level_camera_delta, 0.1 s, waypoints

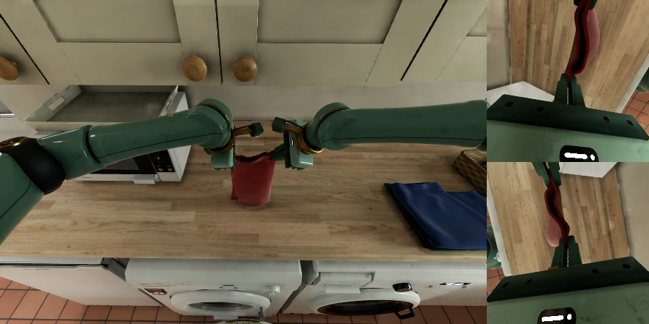R 88 399 411, -45 79 42, 1 -47 88, 5. L -32 405 411, 16 88 45, -1 46 -89, 5. Base. Head 0 46. Camera 1586, 0 72 70, 100 0 0

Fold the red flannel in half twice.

R509518476500500500495 L509518477500500500495 B500500500 E500501
